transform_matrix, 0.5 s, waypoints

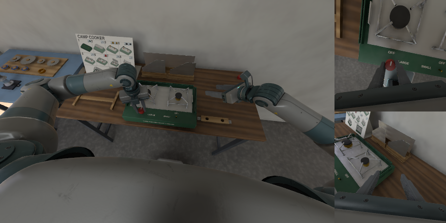R 575 -189 197, 59 49 -64, 64 -77 0, 71. L 435 206 121, 0 -1 -100, 36 -93 1, 32. Base. Head 8 60. Camera 121 9 692, 49 7 -87, 14 -99 0
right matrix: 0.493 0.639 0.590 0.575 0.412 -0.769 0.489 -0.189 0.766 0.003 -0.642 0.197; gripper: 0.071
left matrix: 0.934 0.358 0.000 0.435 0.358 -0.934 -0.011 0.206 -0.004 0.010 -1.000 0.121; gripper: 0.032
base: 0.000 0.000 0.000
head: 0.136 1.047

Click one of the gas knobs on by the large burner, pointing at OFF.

right matrix: 0.493 0.639 0.590 0.575 0.413 -0.769 0.488 -0.189 0.766 0.003 -0.643 0.197
left matrix: 0.931 0.366 -0.002 0.436 0.366 -0.931 -0.002 0.209 -0.003 0.001 -1.000 0.103; gripper: 0.022
